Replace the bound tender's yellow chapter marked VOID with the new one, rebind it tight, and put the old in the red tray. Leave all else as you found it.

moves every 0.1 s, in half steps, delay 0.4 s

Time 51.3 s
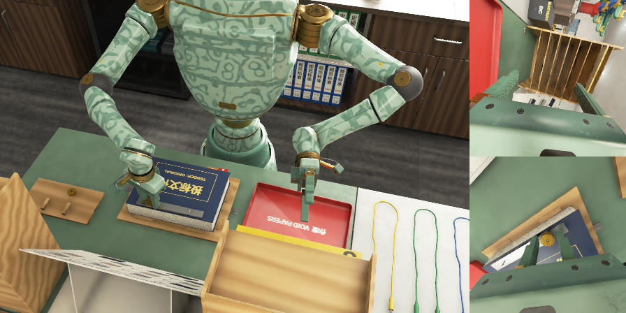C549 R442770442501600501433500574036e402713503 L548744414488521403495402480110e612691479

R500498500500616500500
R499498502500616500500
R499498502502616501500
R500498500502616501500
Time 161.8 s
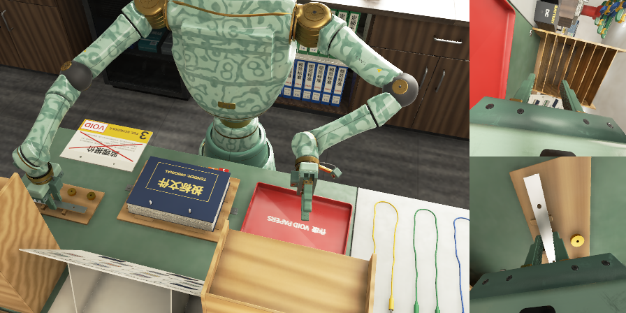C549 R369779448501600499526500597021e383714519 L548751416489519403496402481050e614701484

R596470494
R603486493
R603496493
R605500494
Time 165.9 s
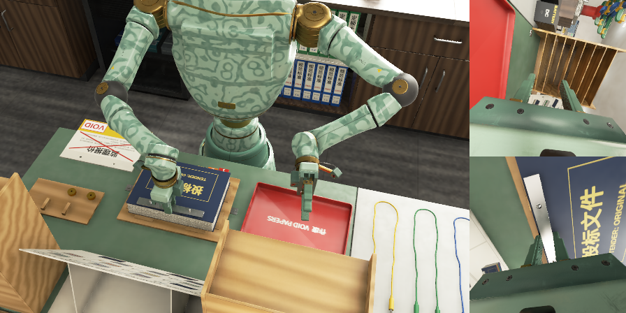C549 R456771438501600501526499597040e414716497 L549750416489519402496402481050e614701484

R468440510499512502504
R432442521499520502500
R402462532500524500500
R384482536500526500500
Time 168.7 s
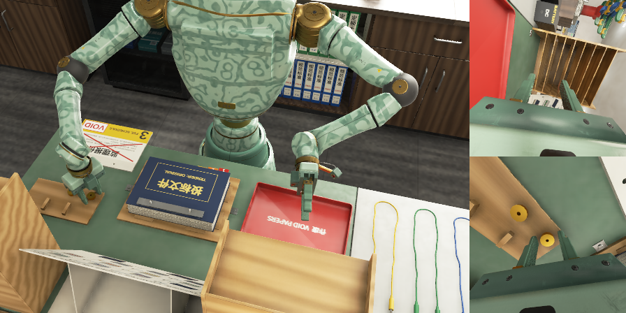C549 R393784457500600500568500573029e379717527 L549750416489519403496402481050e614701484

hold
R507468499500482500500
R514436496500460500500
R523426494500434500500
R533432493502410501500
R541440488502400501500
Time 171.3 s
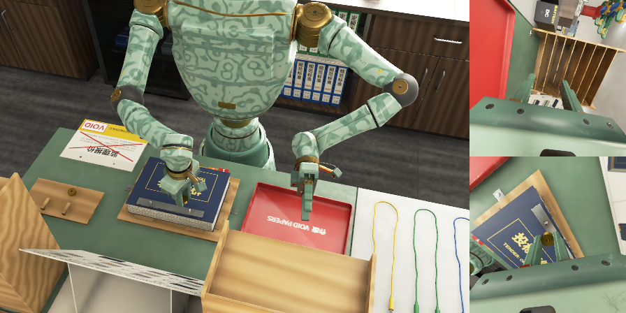C549 R466761437500600500445500417023e425719495 L548750416489519403496402481050e614701484

R514514491500486500500
R517518489500482500500
R515518488500484500500
R511514492498490499500
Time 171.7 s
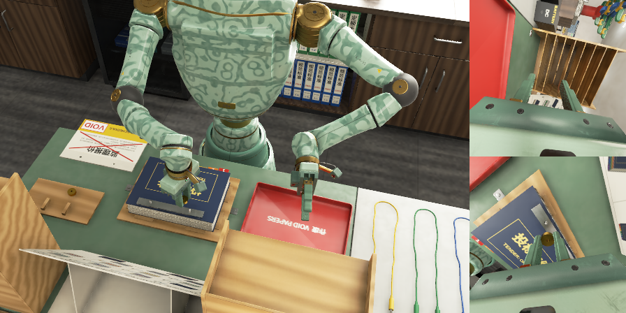C549 R467762436500600500446500416023e426720495 L548750416489519403496402481050e614701484

R504512497
R499510502
R499510502
R500512500
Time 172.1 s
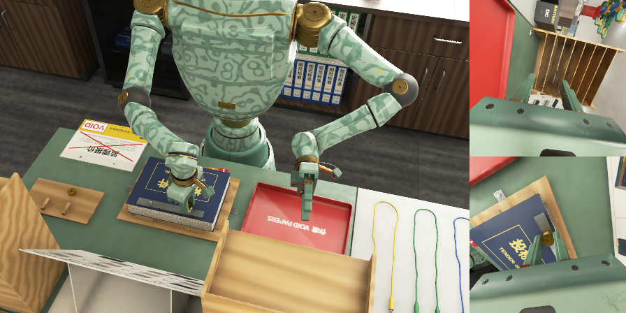C549 R470766434500600500456500410023e431720494 L549751416489519403496402481050e614701484

R502510501
R501506503
hold
hold
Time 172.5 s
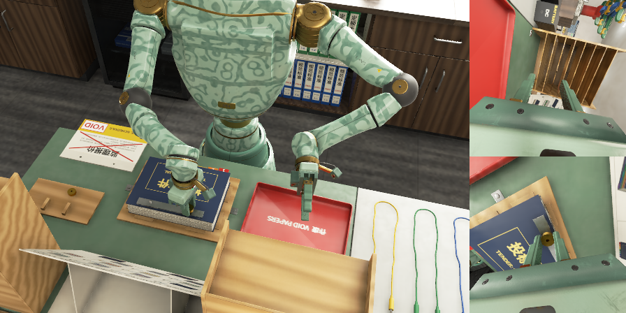C549 R470769434501600500456500410023e431722495 L549750416489519403496402481050e614701484

R499500502500550500500
R501500503500600500500
R501500503500616500500
R502500501500616500500
R502500501500616500500
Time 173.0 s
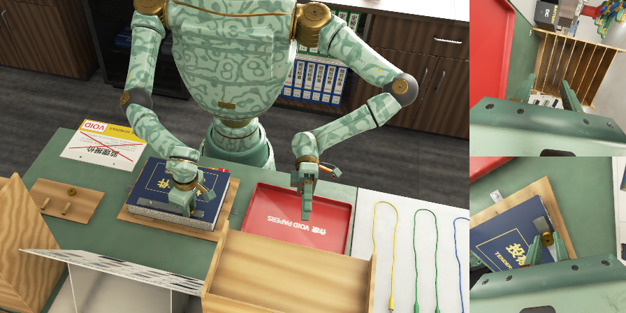C549 R470769434501600500443500418023e431722495 L549751416489519403496402481050e614701484

R502500501500616500500
R502500501500616500500
R502500501500616500500
R502500501500618500500
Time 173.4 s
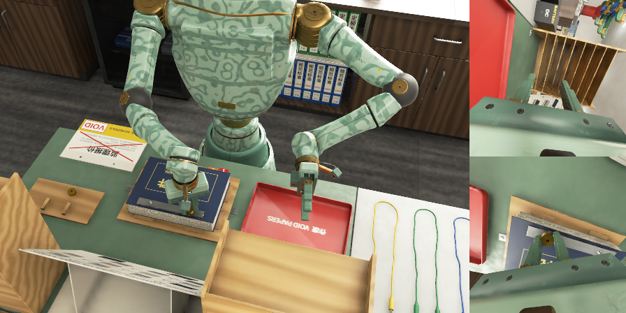C549 R470769434501600500400501493023e431721495 L548750416489519403496402481050e614701484

R502500501498618499500
R502500501498616499500
R502500501498616499500
R502500501499616497500
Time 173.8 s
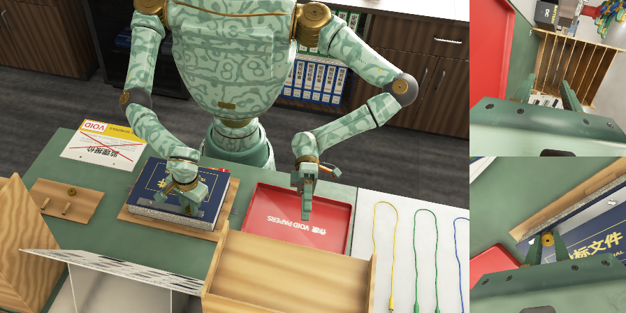C549 R471769434501600500432500573023e431721495 L548750416489519403496402481050e614701484

R502500501499616497500
R500500500500616500500
R500500500500616500500
R500500500500616500500
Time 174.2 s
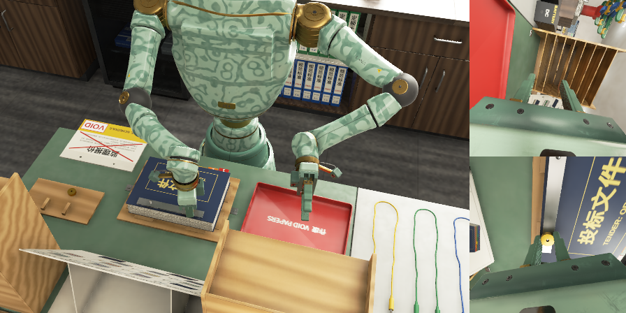C549 R471769434501600500514500599023e430721495 L549751416489519403496402481050e614701484

R500500500500616500500
R500500500500616500500
R500500500498616499500
R500500500498618499500
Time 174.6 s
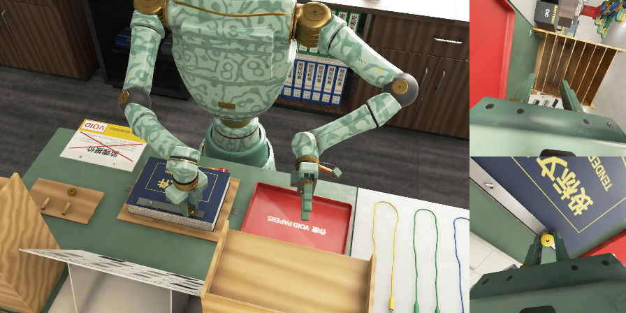C549 R471770434501600499586500551023e430720494 L548750416489519403496402481050e614701484

R500500500498618499500
R500500500498616499500
R500500500498616499500
R499500502498616499500
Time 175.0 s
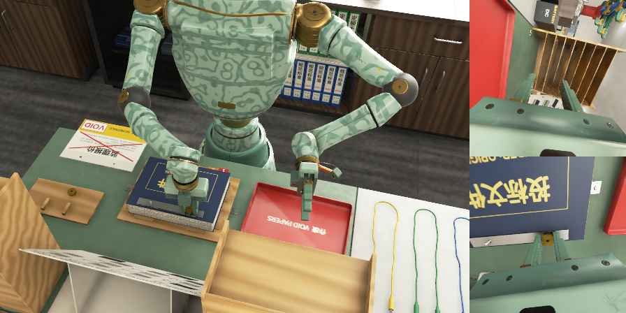C549 R470770434500600500594500465023e430720494 L549750416489519403496402481050e614701484

R499500502498608499500
R500500500498568499500
hold
hold
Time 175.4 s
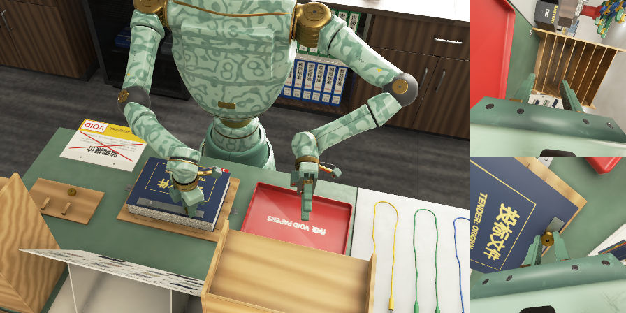C549 R470770434500600500532500405023e430719494 L549750416489519403496402481050e614701484

R500500500498500499500
R500500500498500499513
hold
hold
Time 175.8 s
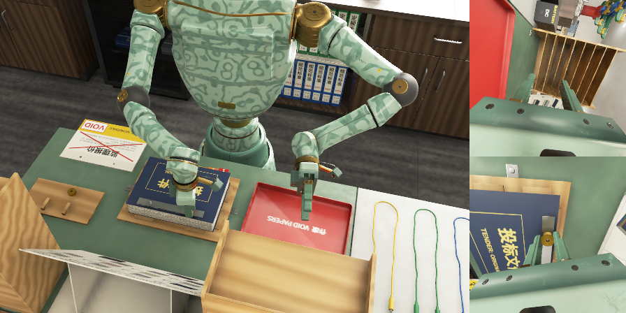C549 R470770434500600500502500400023e430719494 L549750416489519403496402481050e614701484

hold
R499498502500492500500
R499498502500450500500
R500498500500406500500
R500500500500388500500
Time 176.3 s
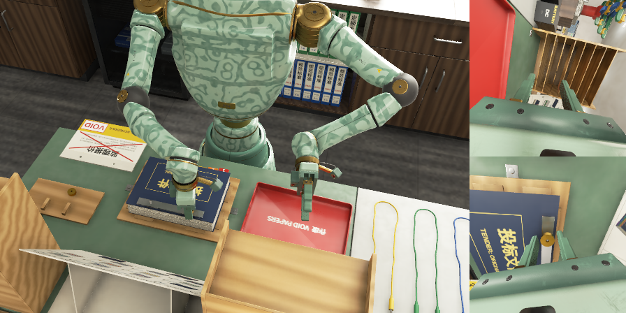C549 R470770434501600500502500400036e429719494 L549750416489519403496402481050e614701484

R502500501500384500500
R502498501499384502500
R499498502499384502500
R499498502500382500500
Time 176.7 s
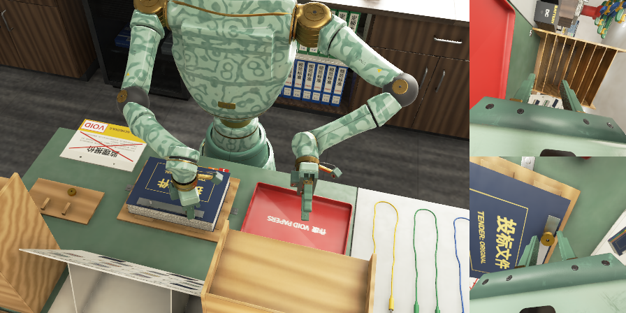C549 R470770434501600500548499413036e430720494 L549750416489519403496402481050e614701484

R500500500500382500500
R502500501500384500500
R502498501500384500500
R500498500500384500500
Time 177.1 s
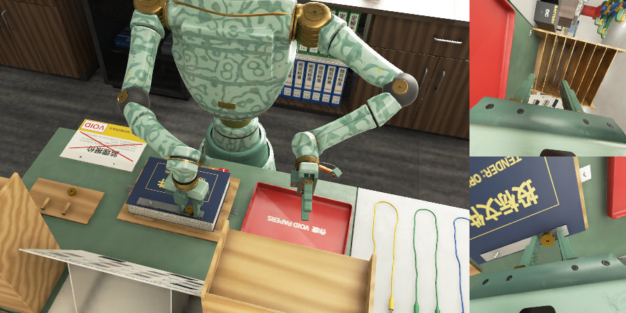C549 R470769434501600499599499483036e429720494 L549750416489519403496402481050e614701484

R499498502499384502500
R501498503499384502500
R500498500500384500500
R500498500500382500500
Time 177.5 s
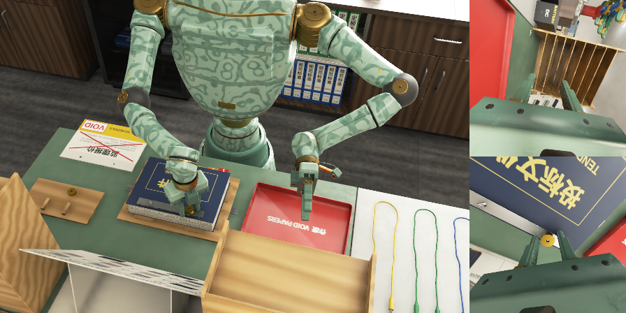C549 R470769434502600500575499566036e430720495 L549750416489519403496402481050e614701484

R500498500499384502500
R501500503499384502500
R501498503500384500500
R500498500500384500500
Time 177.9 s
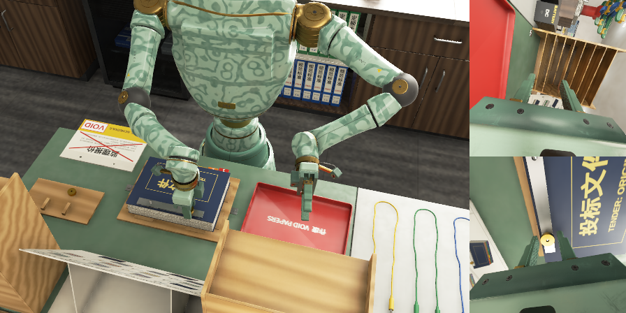C549 R470769434502600500496500600036e430721495 L549750416489519403496402481050e614701484

R500498500500384500500
R500498500500384500500
R500498500500384500500
R499498502500382500500
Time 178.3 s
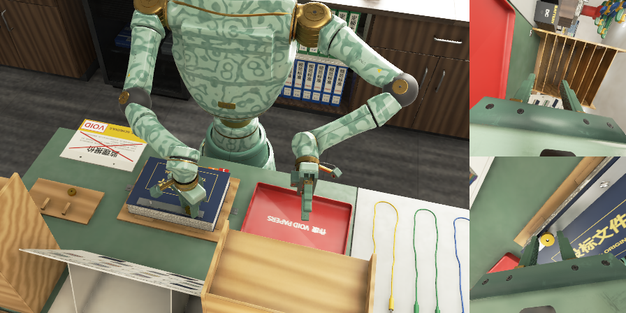C549 R471769434501600500419501559036e431721495 L549750416489519403496402481050e614701484

R499500502500384500500
R500500500500384500500
R502498501500392500464
R499498502500432500500
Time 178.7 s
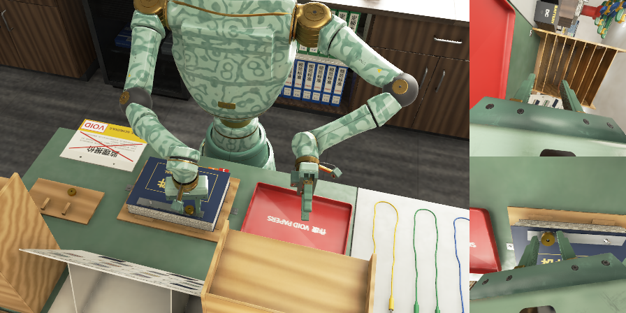C549 R471769434500600501403501474036e431721494 L549750416489519403496402481050e614701484

hold
hold
R499500502500508500500
R499500502500550500500
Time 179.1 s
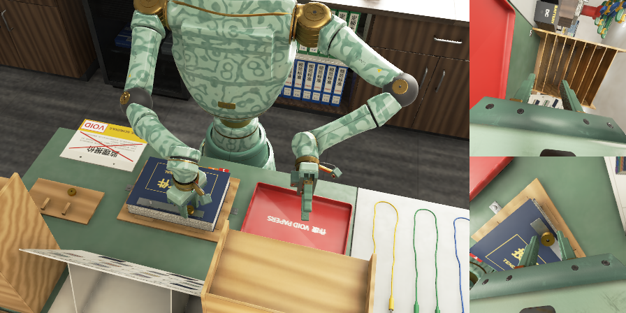C549 R471769434500600500453500412025e431721495 L549751416489519403496402481050e614701484

R499500502500594500500
R499500502500614500500
R501500503500616500500
R501500503500616500500
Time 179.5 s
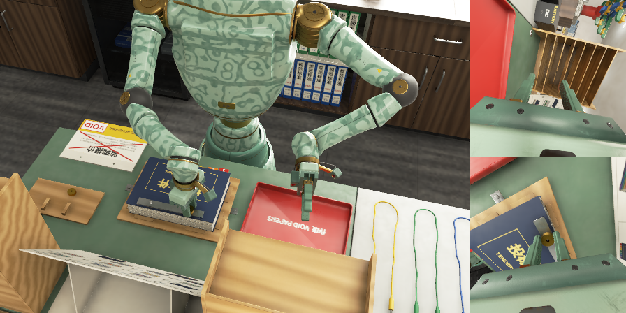C549 R471769434500600500450500413024e431721495 L549750416489519403496402481050e614701484

R501500503498616499500e501506503
R501500503498616499500
R501500503501616498500
R503500504501618498500
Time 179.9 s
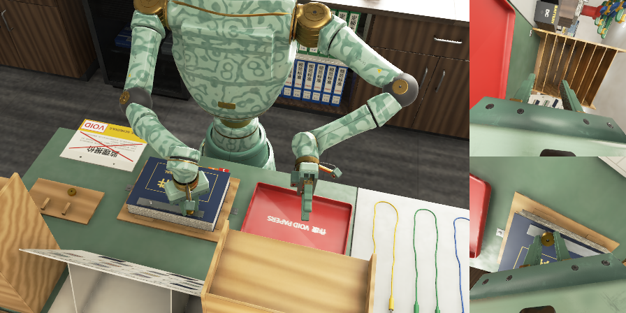C549 R471769434500600501402501481024e431721494 L549751416489519403496402481050e614701484

R503500504500618500500
R503500504500616500500
R504500502501616498500
R502500501501616498500
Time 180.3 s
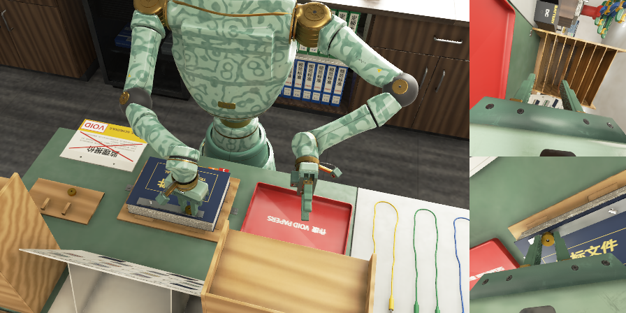C549 R470769434501600500424501564024e431721495 L548751416489519403496402481050e614701484

R502500501501616498500
R501500503500618500500
R501500503500616500500
R501500503500616500500
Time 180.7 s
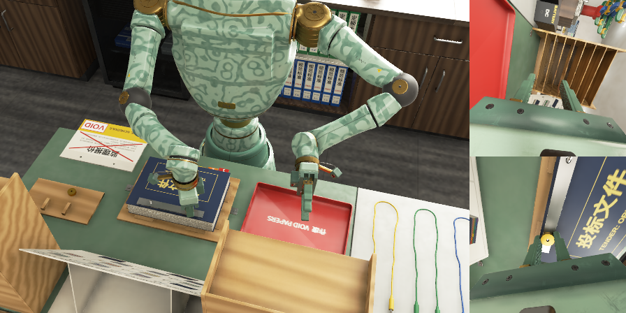C549 R471769434501600500502500600024e431721495 L549750416489519403496402481050e614701484

R501498503498618499500
R501498503498618499500
R501500503500616500500
R501498503501616498500
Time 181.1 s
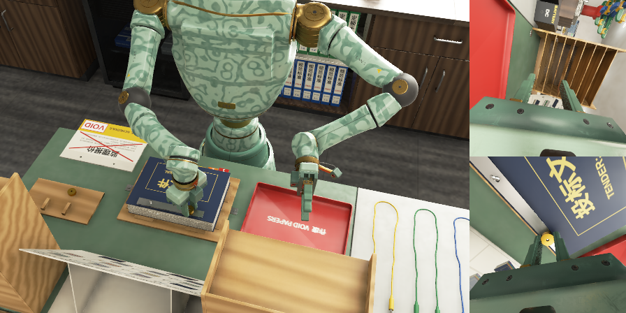C549 R471769434501600500579500561023e430720494 L549751416489519403496402481050e614701484

R503498504501616498500
R503498504500616500500
R503498504498616499500
R503498504498616499500
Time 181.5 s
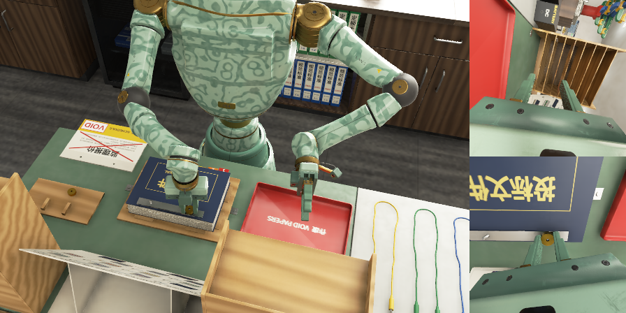C549 R470769434500600499597499476023e430720494 L548750416489519403496402481050e614701484

R503498504501608498500
R503498504499568497500
hold
hold
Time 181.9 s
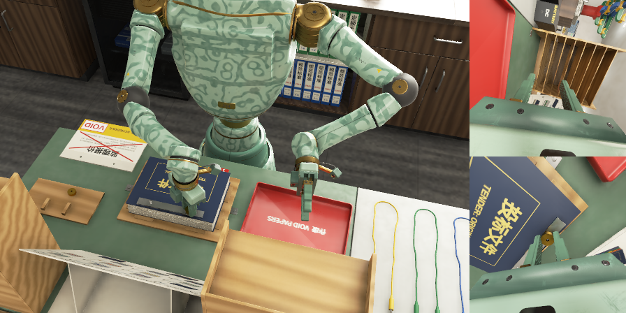C549 R470769434500600500542500409023e429719494 L548751416489519403496402481050e614701484

hold
R504498502500500500513
hold
hold
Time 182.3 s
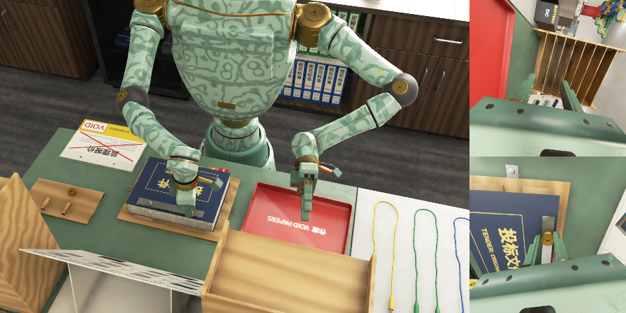C549 R470769434500600500502500400023e429719494 L548751416489519403496402481050e614701484

hold
R497500501500472500500
R499500502500424500500
R500498500500394500500
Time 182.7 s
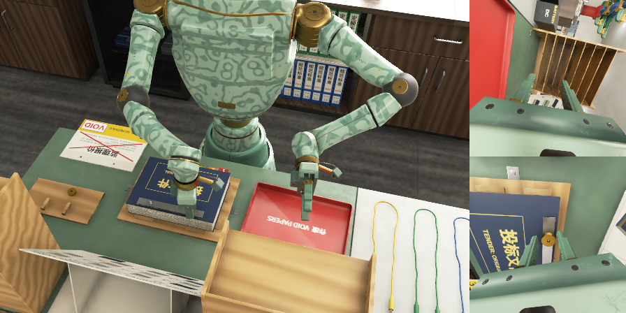C549 R471769434500600500502500400036e430719494 L549750416489519402496402481050e614701484

R500498500500386500500
R500500500500384500500
R500500500500382500500
R501498503500384500500
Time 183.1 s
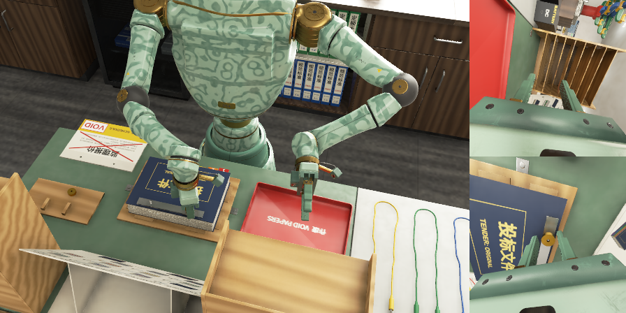C549 R471769434500600500539500408036e429719494 L549750416489519403496402481050e614701484

R501498503500384500500
R500500500500384500500
R500500500500384500500
R500500500499382502500
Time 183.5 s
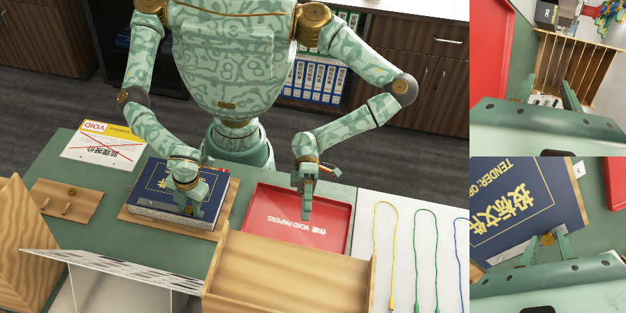C549 R471769434501600499596499472036e429720494 L549750416489519403496402481050e614701484

R500498500499382502500
R499498502500384500500
R499498502500384500500
R500500500499384502500
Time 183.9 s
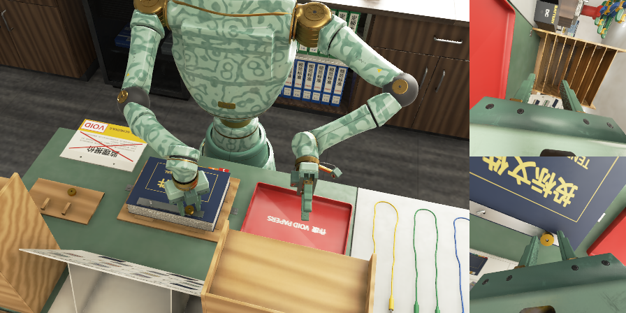C549 R471769434502600499582499557036e430720495 L549751416489519403496402481050e614701484

R500500500499384502500
R499500502500384500500
R499498502500384500500
R500498500500384500500
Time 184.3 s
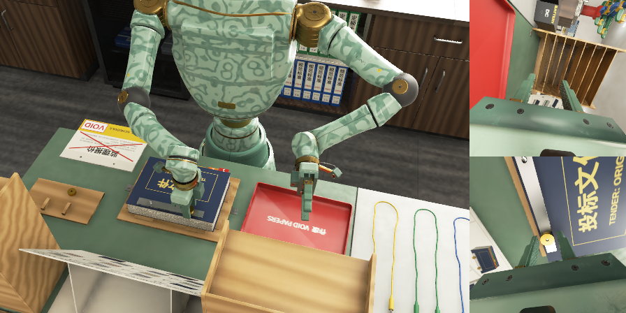C549 R471769434502600500507500600036e430720495 L549750416489519403496402481050e614701484

R502498501500384500500
R500500500500384500500
R500500500498382499500
R500498500498382499500
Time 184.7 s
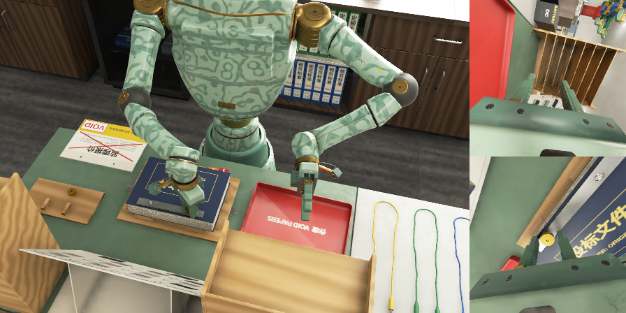C549 R471769434501600500427501568036e431721495 L548750416489519403496402481050e614701484

R499498502500384500500
R499498502500384500500
R500500500500384500500
R500500500500410500464
